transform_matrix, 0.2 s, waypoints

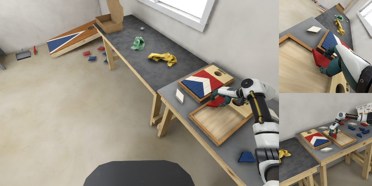R 492 -483 61, 0 0 -100, 86 52 0, 40, tips 15 21 124, 24 76 125, 6 76 125, -10 43 56, -22 42 51. Base. Head -1 50. Camera 70 -8 679, 63 -1 -78, -2 -100 0
matrix: -0.517 0.856 -0.003 0.492 0.856 0.517 0.004 -0.483 0.005 0.000 -1.000 0.061; gripper: 0.040; thumb: 0.015 0.021 0.124; index: 0.024 0.076 0.125; middle: 0.006 0.076 0.125; ring: -0.010 0.043 0.056; little: -0.022 0.042 0.051
base: 0.000 0.000 0.000
head: -0.023 0.881

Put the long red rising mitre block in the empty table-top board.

matrix: -0.516 0.856 -0.003 0.492 0.856 0.516 0.004 -0.484 0.005 -0.001 -1.000 0.060; gripper: 0.025; thumb: 0.016 0.035 0.121; index: 0.023 0.068 0.124; middle: 0.006 0.069 0.123
base: 0.000 0.000 0.001
